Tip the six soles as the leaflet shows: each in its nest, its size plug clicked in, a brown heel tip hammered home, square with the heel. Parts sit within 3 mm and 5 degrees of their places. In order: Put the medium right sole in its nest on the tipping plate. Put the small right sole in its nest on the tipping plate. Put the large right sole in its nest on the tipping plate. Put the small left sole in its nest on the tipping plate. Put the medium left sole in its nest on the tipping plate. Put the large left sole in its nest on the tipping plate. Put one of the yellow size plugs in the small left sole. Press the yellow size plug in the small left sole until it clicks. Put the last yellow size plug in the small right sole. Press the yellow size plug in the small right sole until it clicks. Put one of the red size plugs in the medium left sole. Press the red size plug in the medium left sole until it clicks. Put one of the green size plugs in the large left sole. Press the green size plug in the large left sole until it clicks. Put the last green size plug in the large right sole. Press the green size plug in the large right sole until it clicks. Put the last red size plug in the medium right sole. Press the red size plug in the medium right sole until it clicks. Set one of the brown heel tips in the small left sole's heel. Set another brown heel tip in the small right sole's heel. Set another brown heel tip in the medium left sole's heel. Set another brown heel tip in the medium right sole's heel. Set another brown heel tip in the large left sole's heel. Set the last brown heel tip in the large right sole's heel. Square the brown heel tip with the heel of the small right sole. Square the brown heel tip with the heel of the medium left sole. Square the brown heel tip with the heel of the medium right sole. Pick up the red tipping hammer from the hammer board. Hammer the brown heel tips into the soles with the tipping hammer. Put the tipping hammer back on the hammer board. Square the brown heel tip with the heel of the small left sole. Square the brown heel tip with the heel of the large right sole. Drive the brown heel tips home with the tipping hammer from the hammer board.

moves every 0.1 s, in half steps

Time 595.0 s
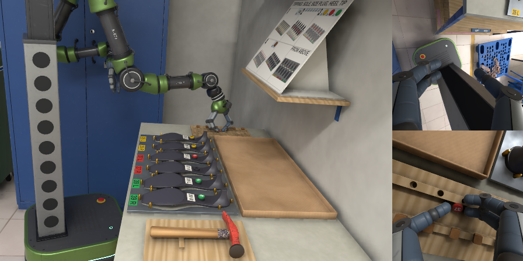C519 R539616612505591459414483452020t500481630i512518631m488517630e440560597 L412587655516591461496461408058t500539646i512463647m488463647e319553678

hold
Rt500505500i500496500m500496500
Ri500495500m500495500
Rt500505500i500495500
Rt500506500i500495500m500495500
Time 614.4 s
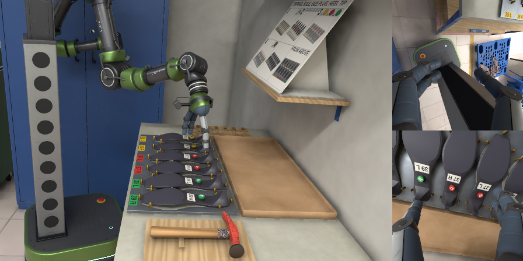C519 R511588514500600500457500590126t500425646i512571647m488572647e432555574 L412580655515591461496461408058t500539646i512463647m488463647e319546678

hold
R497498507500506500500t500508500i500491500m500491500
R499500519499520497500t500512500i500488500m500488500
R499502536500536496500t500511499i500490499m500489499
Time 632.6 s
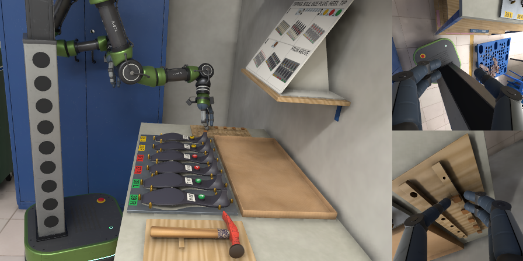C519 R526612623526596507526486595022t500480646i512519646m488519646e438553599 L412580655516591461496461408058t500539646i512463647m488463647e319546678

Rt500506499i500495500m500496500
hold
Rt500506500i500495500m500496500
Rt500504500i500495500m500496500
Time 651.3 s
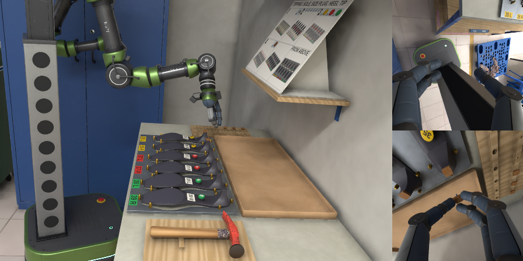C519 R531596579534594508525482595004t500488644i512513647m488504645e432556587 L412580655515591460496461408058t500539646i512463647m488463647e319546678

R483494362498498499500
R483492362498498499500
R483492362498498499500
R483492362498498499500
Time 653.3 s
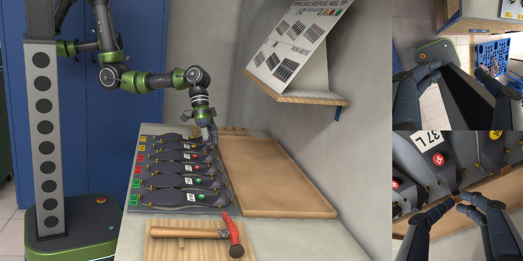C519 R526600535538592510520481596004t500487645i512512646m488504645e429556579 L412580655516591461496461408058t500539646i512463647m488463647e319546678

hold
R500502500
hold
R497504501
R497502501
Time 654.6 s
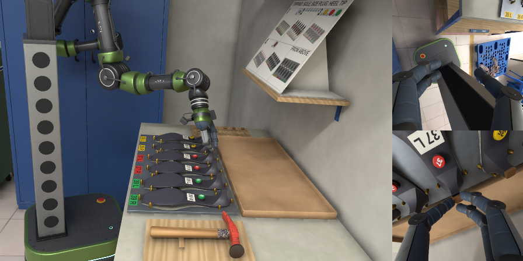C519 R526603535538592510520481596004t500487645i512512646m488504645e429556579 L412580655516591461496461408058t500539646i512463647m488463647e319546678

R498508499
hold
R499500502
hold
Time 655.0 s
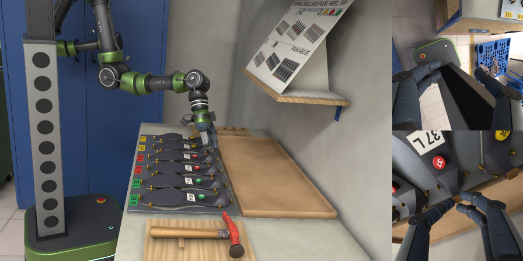C519 R526603535538592510520481596004t500487645i512512646m488504645e429556579 L412580655516591461496461408058t500539646i512463647m488463647e319546678

hold
hold
R498498499501492498500
R498498499501484498500
R498498499500480500500
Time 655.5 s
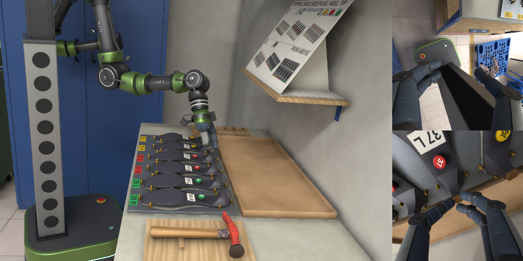C519 R526603535538592512516481597004t500487645i512512646m488504645e429556579 L412580655516591461496461408058t500539646i512463647m488463647e319546678

R498498499500478500500
hold
hold
hold
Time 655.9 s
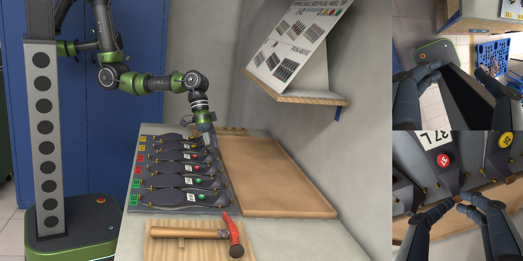C519 R526603535537592515507481598004t500487645i512512646m488504645e429556579 L412580655516591461496461408058t500539646i512463647m488463647e319546678

hold
hold
Rt500502500i500496499
Rt500501500i500499500
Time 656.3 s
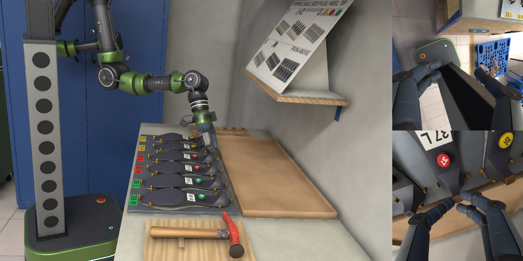C519 R526603535537592515507481598005t500487645i512513646m488504645e429556579 L412580655516591461496461408058t500539646i512463647m488463647e319546678

Rt500499500i500501500m500502500
Rt500497499i500503499m500503500
Rt500496499i500504499m500505500
Rt500494500i500505500m500511501
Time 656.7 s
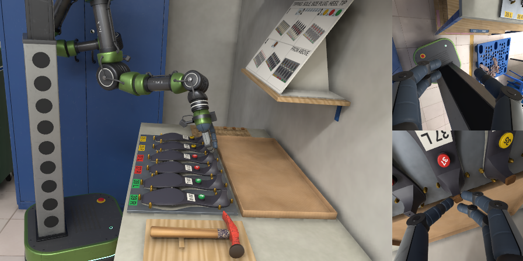C519 R526603535537592515507481598009t500485645i512515646m488506644e428556579 L412580655516591461496461408058t500539646i512463647m488463647e319546678

Rt500497501m500511502
Rt500498501m500509502
R500486504m500505501
R502462511
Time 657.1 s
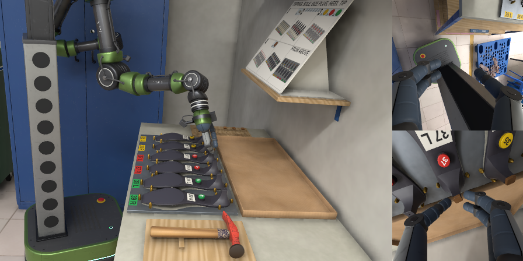C519 R526603535537592515507481598021t500480645i512519646m488517646e428556579 L412580655516591461496461408058t500539646i512463647m488463647e319546678

R507454537499502502500m500502500
R516464575499504504500
R525482613499508504500
R529494634498508506500
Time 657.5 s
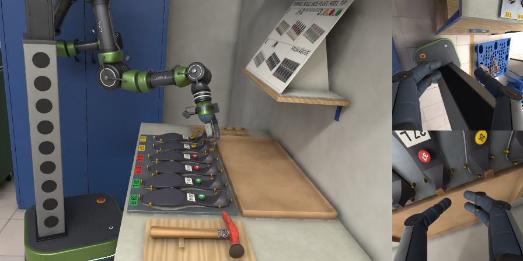C519 R528598544536592514509482598022t500480645i512519646m488519646e429556581 L412580655516591461496461408058t500539646i512463647m488463647e319546678

R531498641500510506500
R531500641500510506500
R531500641500510506500
R533502642500510506500
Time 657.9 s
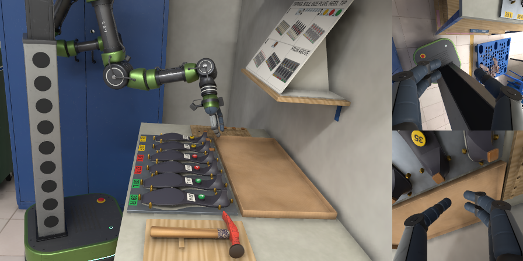C519 R534598566534594511516483597022t500480645i512519646m488519646e433556585 L412580655516591461496461408058t500539646i512463647m488463647e319546678

R530502643500510506500
R532502643500510506500
R530502643500510506500
R531500641500510506500
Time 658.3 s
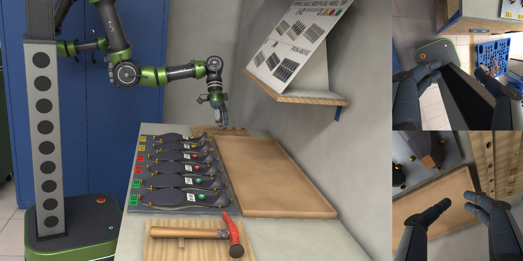C519 R539598589531595508522485596022t500480645i512519646m488519646e441553590 L412580655516591461496461408058t500539646i512463647m488463647e319546678

R531500641500510506500
R531500641500510506500
R529508636500508506500
R527520624500508506500
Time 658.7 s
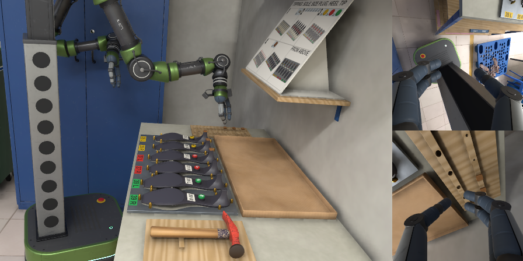C519 R544599612528596506528486595022t500480645i512519646m488519646e452548599 L412580655516591461496461408058t500539646i512463647m488463647e319546678

R520536598
R512550563501504503500
R504548529
R500532511
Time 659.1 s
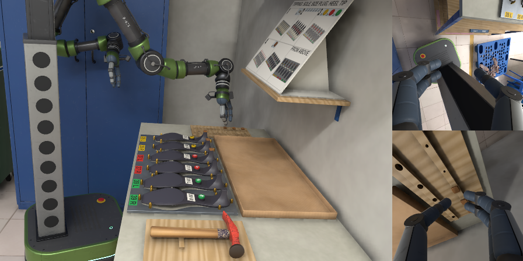C519 R547606624526597504531487594022t500480645i512519646m488519646e458543606 L412580655516591461496461408058t500539646i512463647m488463647e319546678

R499514502
R498504499
hold
hold
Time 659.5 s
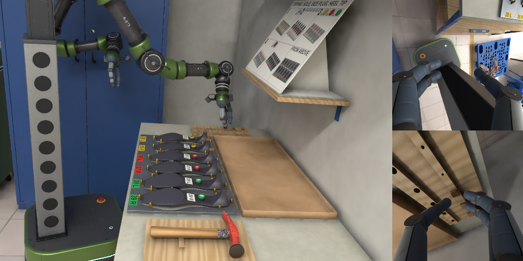C519 R547608625526597505531487594022t500480645i512519646m488519646e459543606 L412580655516591461496461408058t500539646i512463647m488463647e319546678

R498508499500498500500
R497516497499496502500
R497522497
R499522497
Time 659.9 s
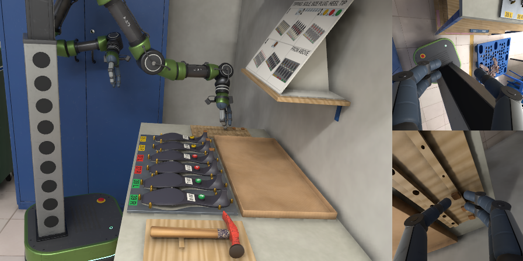C519 R547611625525597505530488595022t500480645i512519646m488519646e459543606 L412580655516591461496461408058t500539646i512463647m488463647e319546678

hold
hold
hold
hold
Rt500504500i500496500m500496500
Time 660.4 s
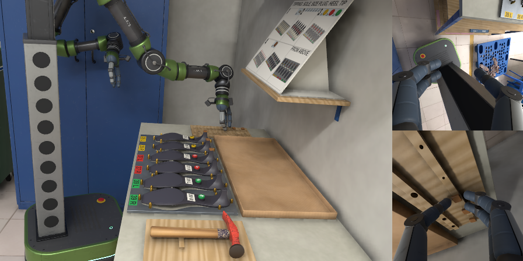C519 R547612625525597505529488595022t500480646i512519646m488519646e459543606 L412580655516591461496461408058t500539646i512463647m488463647e319546678

Rt500505500i500495500
Rt500505500i500495500m500496500
Rt500505500i500495500m500495500
Rt500505500i500495500
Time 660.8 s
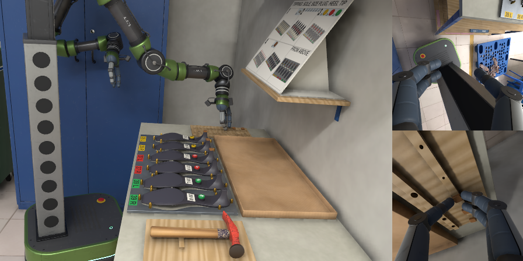C519 R547612625525597505529488595011t500486646i512514647m488514646e459543606 L412580655516591461496461408058t500539646i512463647m488463647e319546678

Rt500501500i500499500m500495500
Ri500500499m500495500
Rt500499499i500500499m500495500
R498500499m500495500
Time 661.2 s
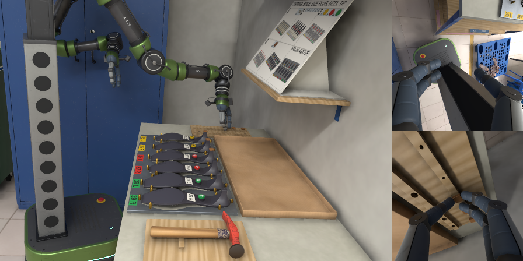C519 R547612624525597505529488595009t500486645i512515647m488508647e459543606 L412580655516591461496461408058t500539646i512463647m488463647e319546678

Rm500495500
Rt500504499i500497499m500499499
Rt500507498i500495498m500498498
R498496499t500507498m500498498
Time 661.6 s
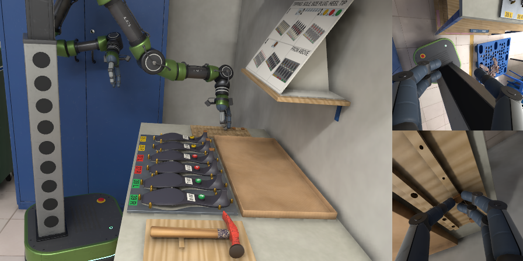C519 R547613624525597505529488595004t500488645i512514646m488505645e459543606 L412580655516591461496461408058t500539646i512463647m488463647e319546678

R498484499t500504498m500499499
R498468499t500501500i500496499m500502501
R497442497
R496424488
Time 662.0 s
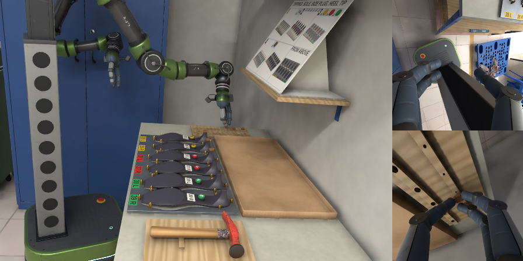C519 R547607624525597505529487595006t500488645i512514647m488506646e459543606 L412580655516591460496461408058t500539646i512463647m488463647e319546678

R491426456500498500500
R484440419
R480462387t500503499m500499500
R478478369500498500500t500504498i500495498m500499499
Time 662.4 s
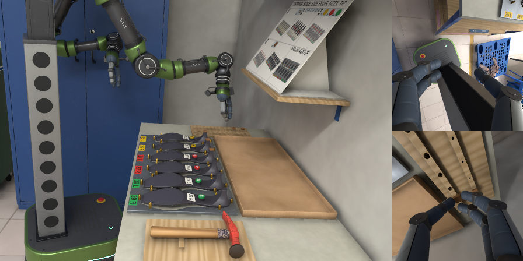C519 R545598612525597506528487595006t500488645i512514647m488506646e455546601 L412580655516591460496461408058t500539646i512463647m488463647e319546678

R476490362t500505498m500498499
R475494359500498500500t500504499
R475494361t500501500i500496499m500501501
R475494361
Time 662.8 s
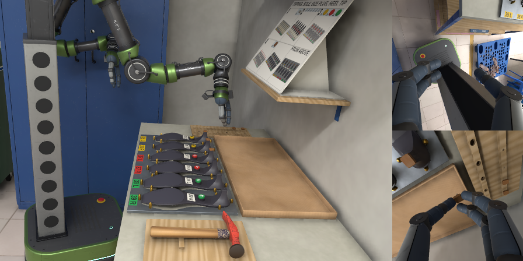C519 R541597590524597507527487595005t500488645i512515647m488505646e448550592 L412580655516591460496461408058t500539646i512463647m488463647e319546678

R475494361498498499500
R475494359
R475494359498498499500
R475494359498498499500
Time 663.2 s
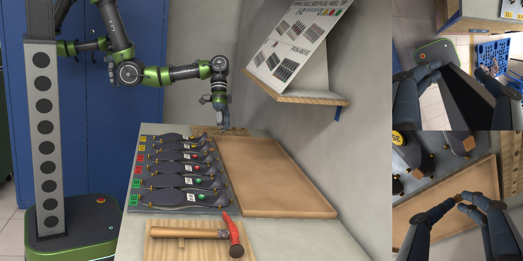C519 R538596567525597507526487596005t500488645i512514647m488506646e444552585 L412580655516591460496461408058t500539646i512463647m488463647e319546678

R475494361t500502499
R475494361498498499500
R475492361
R475492359498498499500
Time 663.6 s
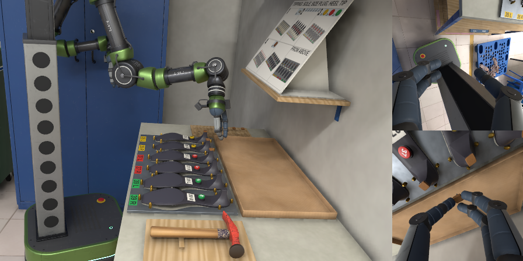C519 R534595545525597507525487596005t500488645i512514647m488506646e442553579 L412580655516591461496461408058t500539646i512463647m488463647e319546678

R475492359
R475494361500498500500
R474496363
R475500370498498499500
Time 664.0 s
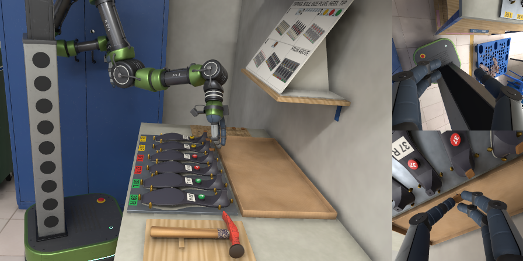C519 R531595522525597508524486596005t500488645i512514647m488506646e444551572 L412580655516591461496461408058t500539646i512463647m488463647e319546678

R481518400498498499500
R487532435
R493530469t500503499i500495498m500499499
Rt500502500i500496499m500500499
